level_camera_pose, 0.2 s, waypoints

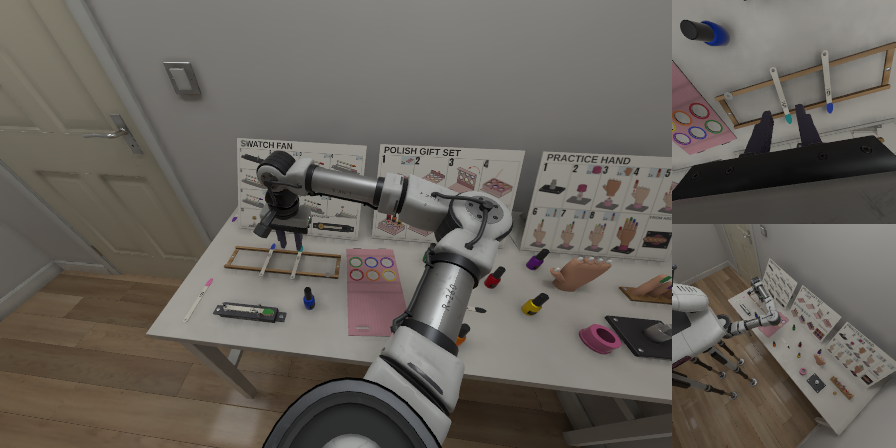R -121 445 413, -2 100 5, -99 -3 16, 32. Base. Camera 544, 0 67 74, 100 0 0
R470611353498600505401497516032 B500500500

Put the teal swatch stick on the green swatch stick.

R471617354499600500401499511032
